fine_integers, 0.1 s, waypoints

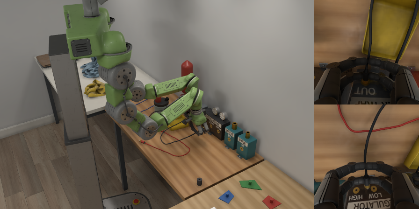R 507 -25 65, 17 12 -98, -25 97 8, 0, tips 19 -6 129, 18 5 127, -18 11 130, -18 -12 130. L 532 146 39, 3 1 -100, -26 96 0, 0, tips 18 10 128, 18 -6 128, -18 -14 129, -18 11 129. Base. Camera -49 -1303 1061, 22 83 -51, 96 -28 -5
50666,-2518,6454,-3616,29353,1482,0,1876,-629,12855,1842,467,12728,-1842,1078,12974,-1842,-1159,12985,53167,14632,3884,-4133,30831,49,20,1799,1019,12844,1842,-601,12847,-1842,-1377,12903,-1842,1120,12861,0,0,0

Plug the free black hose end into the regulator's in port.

50760,-2520,6412,-3621,29324,1505,0,1843,1165,11334,1842,-2223,10421,-1842,-2318,10212,-1842,2149,10300,52961,14581,3833,-4155,30880,20,3688,1899,2719,13044,1842,-2801,13047,-1842,-2678,13103,-1842,2720,13061,-28,14,2
